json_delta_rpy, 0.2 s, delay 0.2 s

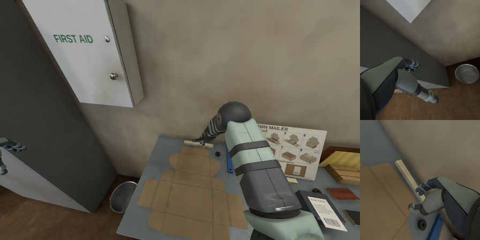R 580 -377 93, -9 3 -100, 92 -39 -10, 34, tips 13 16 105, 20 62 105, 6 62 105, -8 34 56. L 582 405 358, 0 0 -100, -100 0 0, 81, tips 13 10 103, 18 -89 104, 3 -89 105, -11 -90 102. Base. Head -22 37. Camera 135 -32 717, 74 -30 -60, -38 -93 0

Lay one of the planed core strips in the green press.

{"right": {"position": {"x": 24.1, "y": -5.4, "z": -10.7}, "rotation": {"roll": -2.7, "pitch": -4.3, "yaw": -2.8}}}
